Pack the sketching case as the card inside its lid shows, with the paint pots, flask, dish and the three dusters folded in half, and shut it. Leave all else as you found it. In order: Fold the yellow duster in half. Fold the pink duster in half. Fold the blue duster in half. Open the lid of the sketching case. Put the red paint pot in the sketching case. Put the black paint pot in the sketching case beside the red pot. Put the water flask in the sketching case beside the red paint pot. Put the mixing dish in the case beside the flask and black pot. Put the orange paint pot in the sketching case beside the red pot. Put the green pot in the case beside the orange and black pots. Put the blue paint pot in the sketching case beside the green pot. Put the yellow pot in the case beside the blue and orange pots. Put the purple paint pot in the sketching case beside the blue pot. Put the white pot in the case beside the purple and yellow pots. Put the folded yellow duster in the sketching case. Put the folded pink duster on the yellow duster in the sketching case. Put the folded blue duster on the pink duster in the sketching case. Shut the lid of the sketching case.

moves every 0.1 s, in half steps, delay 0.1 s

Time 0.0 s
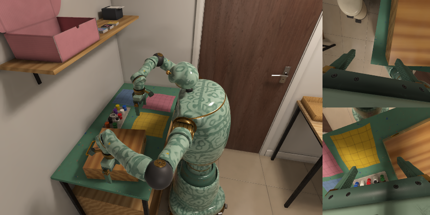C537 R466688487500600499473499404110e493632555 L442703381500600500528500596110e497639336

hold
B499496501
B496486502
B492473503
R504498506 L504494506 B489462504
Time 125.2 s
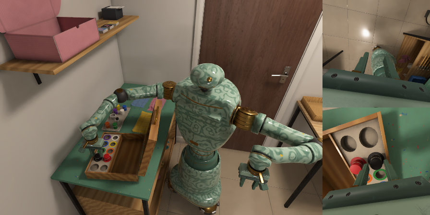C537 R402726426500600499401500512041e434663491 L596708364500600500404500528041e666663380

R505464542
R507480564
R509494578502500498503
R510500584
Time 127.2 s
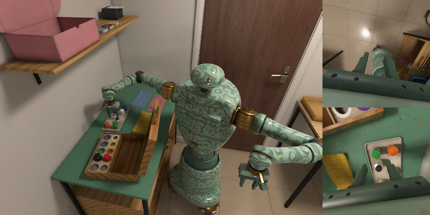C537 R410721509500600500401500512050e457669562 L596708364500600500404500528041e666664380

R508530552
R504528528
R501520508
R500522500
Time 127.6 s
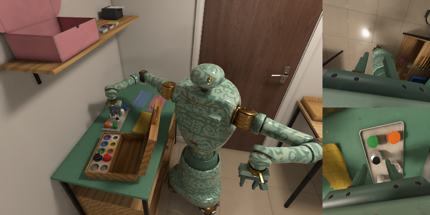C537 R411727518500600500401500512050e464670568 L596708364500600500404500528041e666663380

R500526500
R500528502e500510502
R500528502e500510500
R502528502e500506500
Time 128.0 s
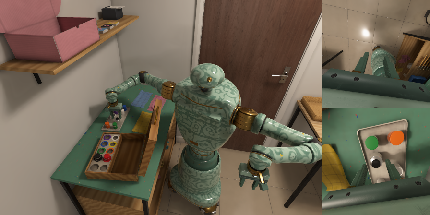C537 R411733518500600501401500512050e464671568 L596708364500600500404500528041e666663380

R502528500e498506500
R500522500
R500514502
R500506502
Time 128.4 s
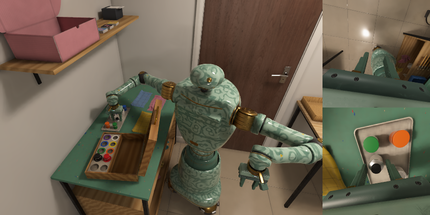C537 R411738518500600501401500512050e464673567 L596708364500600500404500528041e666664380

hold
hold
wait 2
R502500500500500500460
R502500500500500500460
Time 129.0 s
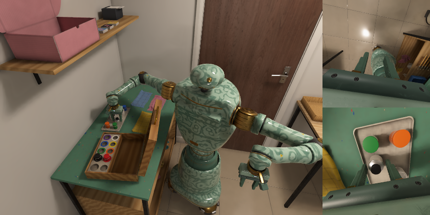C537 R411739518500600500401500512050e464673567 L596708364500600500404500528041e666664380

R500498500500500500461
hold
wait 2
R500482502
R500460500
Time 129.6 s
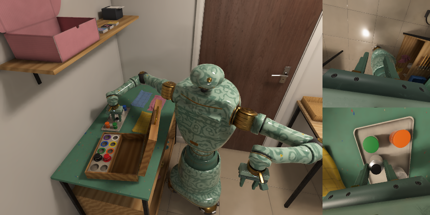C537 R411739518500600500401500512038e463673567 L596708364500600500404500528041e666664380

R502440500
R502426500500500500500e502494504
R500422498
R500426494500502500500
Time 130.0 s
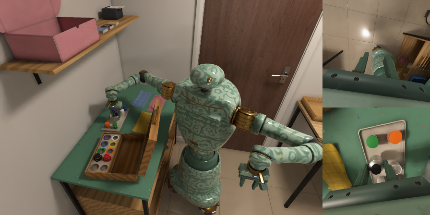C537 R411727518500600500401500512038e465671568 L596708364500600500404500528041e666663380

R500444478
R499460458500500500500
R500480440
R501492428
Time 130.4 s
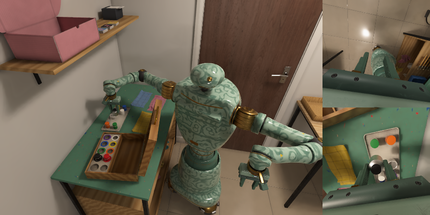C537 R411714514500600500401500513038e461668566 L596708364500600500404500528041e666663380

R502498422
R502500422
R502500420
R502498422
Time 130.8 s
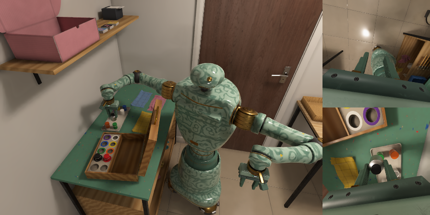C537 R412713497500600500401500512038e452666557 L596708364500600500404500528041e666663380

R502498422
R501498424
R502498422
R502498420500500502500
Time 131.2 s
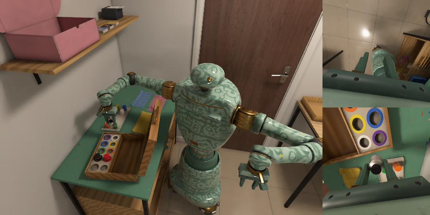C537 R412713480500600500401500512038e444663545 L596708364500600500404500528041e666663380

R502498420
R500498422e476484438
R501500424
R500498422
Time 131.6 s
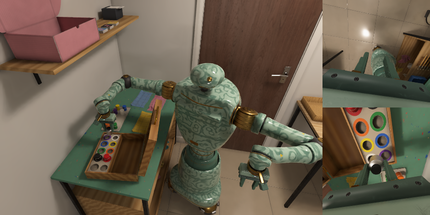C537 R413713462500600501401500512038e437661531 L596708364500600500404500528041e666663380

R502498422
R503498424
R502498422
R502498422498500502500
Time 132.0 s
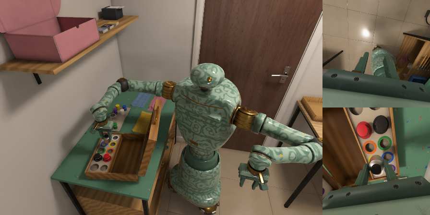C537 R413713445500600501401500513038e434659515 L596708364500600500404500528041e666663380

R500498422
R500498422
R503498424
R502498422
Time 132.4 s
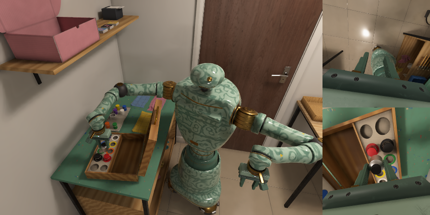C537 R414713428500600500401500513038e434659498 L596708364500600500404500528041e666663380

R501502424
R501510434
R501530454
R500548476
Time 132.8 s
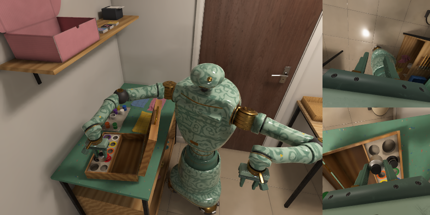C537 R415714412500600500401500513038e437659481 L596708364500600500404500528041e666663380

R499548492
R498536500
R500520502
R500506502
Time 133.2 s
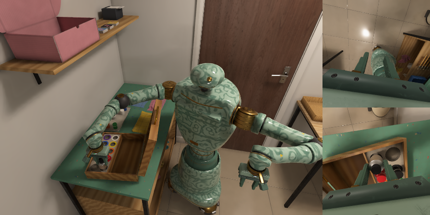C537 R415724408500600500401500513038e439664477 L596708364500600500404500528041e666663380

hold
hold
hold
R502502502
R502506504500498500500
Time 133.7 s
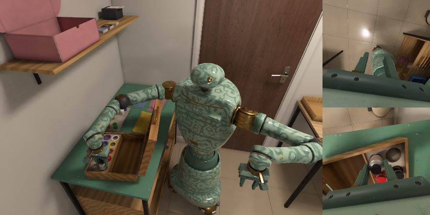C537 R415725408500600500401500513038e439665477 L596708364500600500404500528041e666663380

R502508502
R500508502
R500508502
R500508502
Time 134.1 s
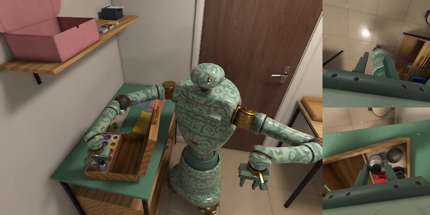C537 R415727409500600500401500512038e439666477 L596708364500600500404500528041e666663380

R500508500
R502508500
R502508500
R500506502
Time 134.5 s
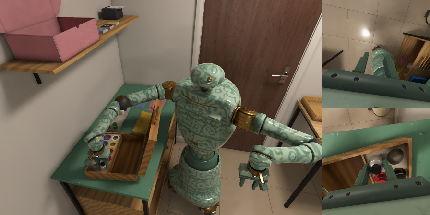C537 R415729409500600500401500512038e439667477 L596708364500600500404500528041e666663380

R500506502
R500506500
R500506500
R500498500
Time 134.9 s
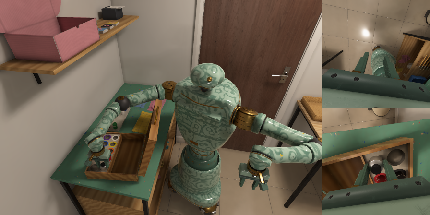C537 R415731409500600500401500512038e439668477 L596708364500600500404500528041e666663380

hold
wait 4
R502500502500500500510
R502498502500500500508
hold
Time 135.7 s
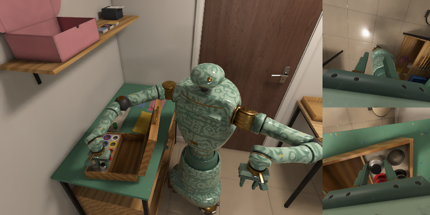C537 R415731409500600500401500512049e439668477 L596708364500600500404500528041e666663380

R500496500
R500494500
R500480500
R500464502
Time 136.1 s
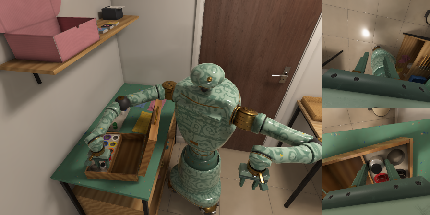C537 R415730409500600500401500512046e439667477 L596708364500600500404500528041e666663380

R501450508
R499444518500498500500
R495458540502494500500
R492478563502488500500
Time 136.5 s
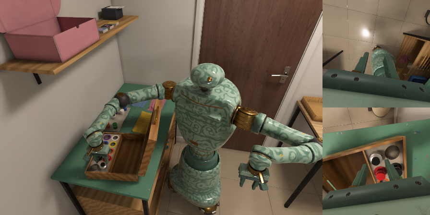C537 R415720410500600500401500511046e438662479 L596708364500600500404500528041e666663380

R491492577500486498500
R492500583500484498503
R492502585500484498500
R492502585502484498500
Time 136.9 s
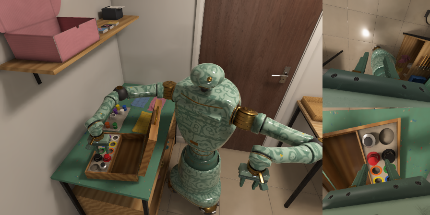C537 R413718426499600500400499501049e434660495 L596708364500600500404500528041e666663380

R492502585502484498500
R492502585500486498500
R492502587500486498500
R492502585502484500500
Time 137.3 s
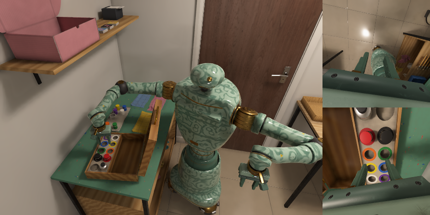C537 R410718444500600500401500489049e433660513 L596708364500600500404500528041e666663380

R490502585502484500500
R490502585500484498500
R492500585500486498500
R492500585502486500503
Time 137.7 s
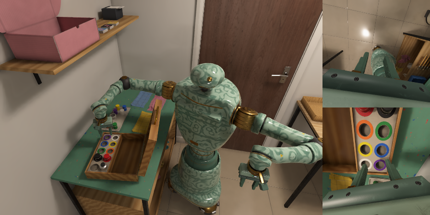C537 R408719462500600500403500477049e437661529 L596708364500600500404500528041e666663380

R492502583502484500500
R490502585502484498500
R490502585500486498500
R492502583500486500500
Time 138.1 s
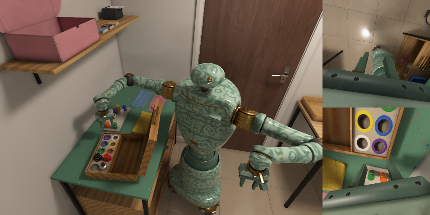C537 R406719481500600500406500466052e443663543 L596708364500600500404500528041e666663380

R492502585500484500500
R492500585502484500500
R490502585502486500500
R490502585500486500500
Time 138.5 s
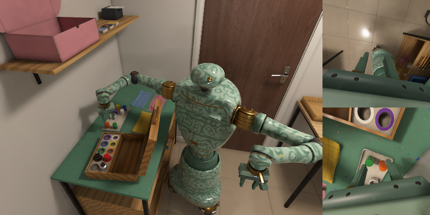C537 R404719499500600500411500455052e450665555 L596708364500600500404500528041e666663380

R492502585500486498500e533508536
R492502585502484498503e532510532
R492502583500484500500e528508526
R490502581500486500500
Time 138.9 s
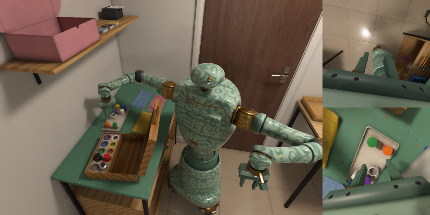C537 R401720518500600500416500445053e458667563 L596708364500600500404500528041e666663380

R493514571500488500500
R496530554502490500500
R496538532502494500500
R499538514
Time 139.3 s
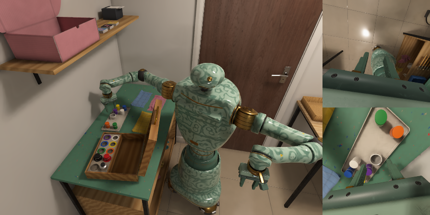C537 R400724533500600500422500438055e463668567 L596708364500600500404500528041e666663380

R500526504
hold
hold
hold
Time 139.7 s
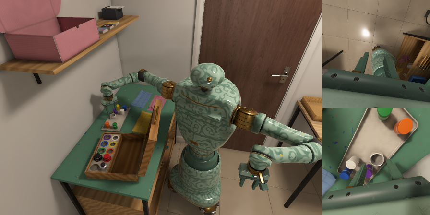C537 R399729534500600500422500437055e463668568 L596708364500600500404500528041e666663380

hold
R500504500
R500510500
R500518500e500512500
R500522500
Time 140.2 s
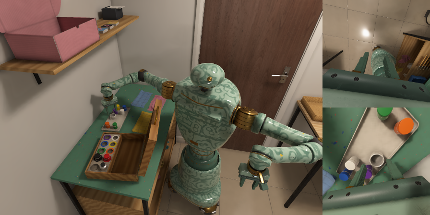C537 R399731534500600500422500437055e463668567 L596708364500600500404500528041e666663380

R500522500
R502522500
R502522500
R500522500
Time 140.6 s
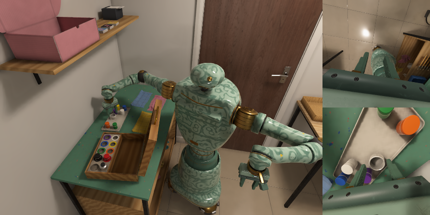C537 R399736534500600500422500437055e463670567 L596708364500600500404500528041e666663380

R500518500
R500510500
R500504500
hold
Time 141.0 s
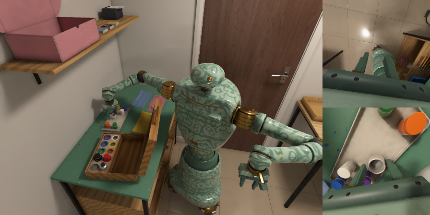C537 R399740534500600500422500437055e462671567 L596708364500600500404500528041e666663380

hold
R500500500498500500460
R500500500500500500460
R500498500500500500460
R500498500500500500490
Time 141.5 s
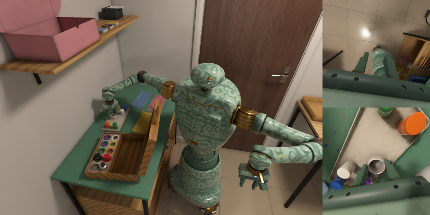C537 R399740534500600500422500437046e462671567 L596708364500600500404500528041e666663380

R502500502500500502490
R502500502500500502490
hold
hold
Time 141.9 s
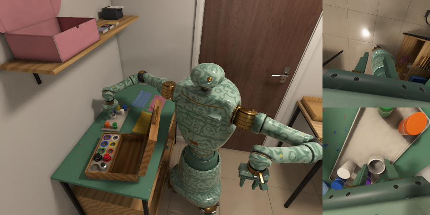C537 R399740534499600500422499437046e463671567 L596708364500600500404500528041e666663380

hold
hold
R500480500
R500458500
R500440500500500498500e502492502
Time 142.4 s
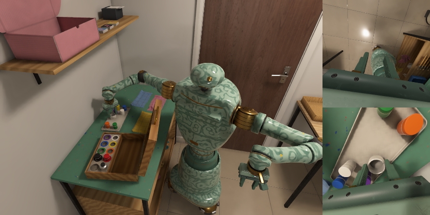C537 R399737534499600500422499437046e463670567 L596708364500600500404500528041e666663380

R500426498e502490502
R500422496e500486500
R499428490e492484495
R500450468
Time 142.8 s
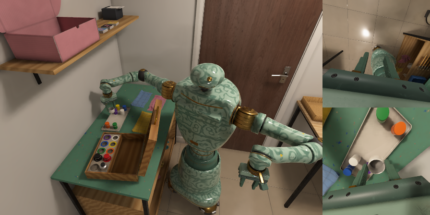C537 R399721534500600500422500437046e464668568 L596708364500600500404500528041e666663380

R500474446
R501488430500498500500
R500494422500496500500
R500498420
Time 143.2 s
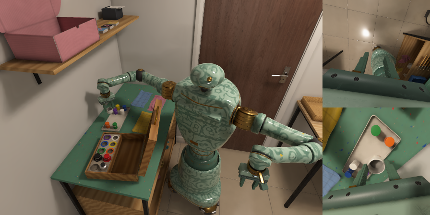C537 R399716521500600500423500436046e459666564 L596708364500600500404500528041e666663380

R500500420
R500498420498498500500
R500498420
R502498418500498500500
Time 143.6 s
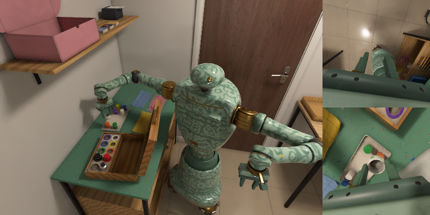C537 R399716503500600500424500435046e451665556 L596708364500600500404500528041e666663380

R502498420
R500498420500498500500
R500498420498496502500
R500498420
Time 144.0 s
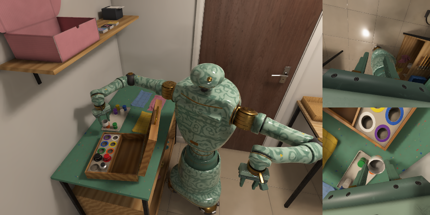C537 R400716486501600501425501434046e443664545 L596708364500600500404500528041e666663380

R500496418e472488440
R500496418500498500500
R500496420
R502500422500498500500
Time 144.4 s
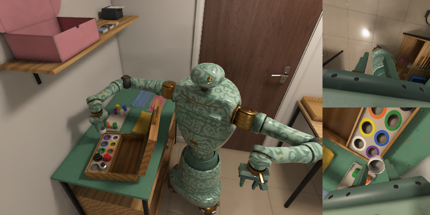C537 R400715468501600500426501433046e438662532 L596708364500600500404500528041e666663380

R500498422
R500498418498498502500
R502498418498496502500
R502496420
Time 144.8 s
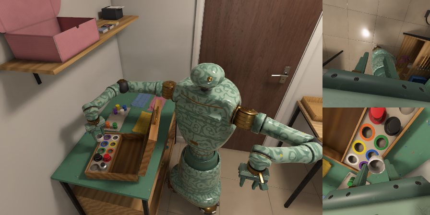C537 R400715450500600500427500432046e434661516 L596708364500600500404500528041e666663380

R500496420
R500498422500498502500
R500498420
R500498420498498502500
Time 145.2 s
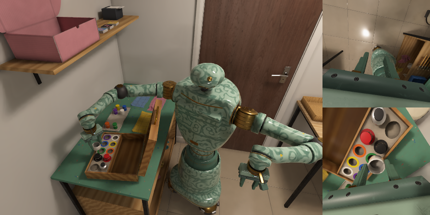C537 R401715432501600500428501431046e434661499 L596708364500600500404500528041e666663380

R500498420
R501500424500498502500
R499506430500496502500
R498528450
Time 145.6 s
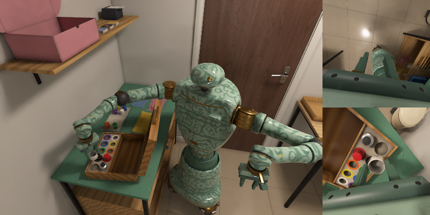C537 R401715415501600500429501430046e438661479 L596708364500600500404500528041e666663380

R500548474
R499550492
R498538498
R500520500
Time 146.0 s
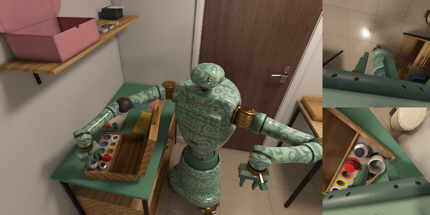C537 R401725409500600500429500429046e442665469 L596708364500600500404500528041e666663380

R500506502
hold
hold
hold
R502502500
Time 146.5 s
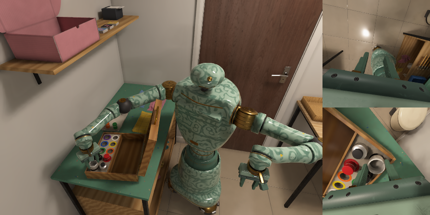C537 R401726409500600500429500429046e443667469 L596708364500600500404500528041e666663380

R502504500
R502506500
R500506500
R500508500
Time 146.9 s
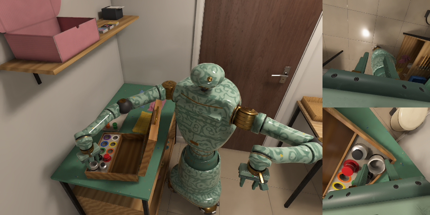C537 R401727409500600500429500429046e443667469 L596708364500600500404500528041e666663380

R502508500
R502508500
R500508502
R500508502
